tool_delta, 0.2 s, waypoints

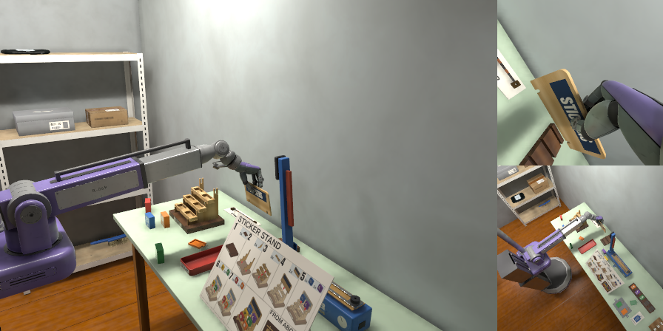R 36 593 1463, 34 87 -35, 77 -5 63, 0, tips 16 40 122, 21 57 122, 4 54 123, -12 52 119, -28 52 107. Base. Camera 797, 0 31 95, 100 -1 0

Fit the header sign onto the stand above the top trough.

R535488460497500502499t501521491i499491497m500493497r500498499l500501500 B500500500
